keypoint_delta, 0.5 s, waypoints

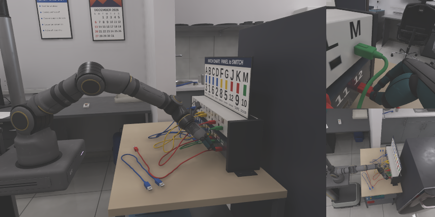R 169 324 732, 61 79 9, 13 1 -99, 0, tips 13 32 104, 14 47 105, 5 37 59. Base. Camera 394, -1 23 97, 100 3 0

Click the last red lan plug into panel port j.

R502502501498500511502500485t500489500i499511501m500499502 B500499500
